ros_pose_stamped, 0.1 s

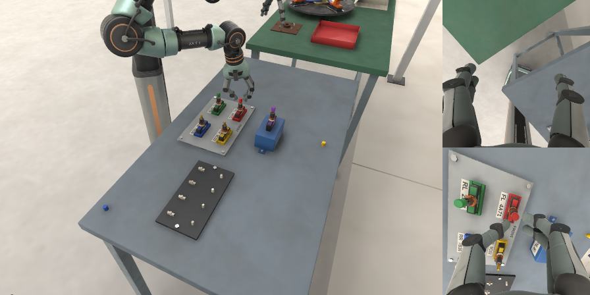R 208 -262 925, 18 4 -98, 94 -29 16, 19, tips 0 -19 146, 12 18 147, -12 18 146. L 509 259 994, 0 0 -100, 31 -95 0, 126, tips 0 75 145, 12 -74 147, -12 -74 147. Base. Camera -38 -1091 1512, 15 70 -70, 98 -21 0
right_pose: {position: {x: 0.2075, y: -0.2622, z: 0.9249}, orientation: {x: 0.799, y: 0.595, z: 0.084, w: 0.035}}
right_gripper: {position: 0.0194}
right_thumb: {thumb_x: 0.0000, thumb_y: -0.0188, thumb_z: 0.1456}
right_index: {index_x: 0.0115, index_y: 0.0175, index_z: 0.1466}
right_middle: {middle_x: -0.0115, middle_y: 0.0178, middle_z: 0.1463}
left_pose: {position: {x: 0.5091, y: 0.2589, z: 0.9943}, orientation: {x: 0.987, y: 0.159, z: 0.002, w: 0.001}}
left_gripper: {position: 0.1261}
left_thumb: {thumb_x: 0.0000, thumb_y: 0.0751, thumb_z: 0.1455}
left_index: {index_x: 0.0115, index_y: -0.0741, index_z: 0.1465}
left_middle: {middle_x: -0.0115, middle_y: -0.0741, middle_z: 0.1465}
base: {forward: 0.0000, left: 0.0000, turn_left: 0.000}

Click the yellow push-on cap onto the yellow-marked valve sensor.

right_pose: {position: {x: 0.2353, y: -0.2852, z: 0.9360}, orientation: {x: 0.784, y: 0.616, z: 0.076, w: 0.027}}
right_gripper: {position: 0.0195}
right_thumb: {thumb_x: 0.0000, thumb_y: -0.0190, thumb_z: 0.1456}
right_index: {index_x: 0.0115, index_y: 0.0179, index_z: 0.1467}
right_middle: {middle_x: -0.0115, middle_y: 0.0182, middle_z: 0.1462}
left_pose: {position: {x: 0.5090, y: 0.2587, z: 0.9944}, orientation: {x: 0.987, y: 0.159, z: 0.002, w: 0.000}}
base: {forward: -0.0001, left: 0.0000, turn_left: 0.000}
